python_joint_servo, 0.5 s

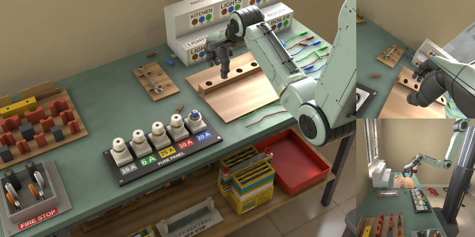R joints 4 2 104 -1 -69 3, 590 -19 149, -1 1 -100, 99 -11 -1, 49, tips 19 22 149, 30 90 150, 8 90 150, -13 48 80. Torso joints 832. Base. Camera -283 536 975, 64 -29 -71, -47 -88 -6
arm.servo_j([0.069, 0.029, 1.822, -0.021, -1.212, 0.044])
arm.gripper.move(0.049)
arm.move_thumb(0.019, 0.022, 0.149)
arm.move_index(0.030, 0.090, 0.150)
arm.move_middle(0.008, 0.090, 0.150)
arm.move_ring(-0.013, 0.048, 0.080)
torso.move(0.832)
base.move(0.000, 0.000, 0.000)

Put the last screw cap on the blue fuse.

arm.servo_j([0.315, 0.254, 1.532, 0.062, -1.150, -0.100])
arm.move_ring(-0.013, 0.048, 0.079)
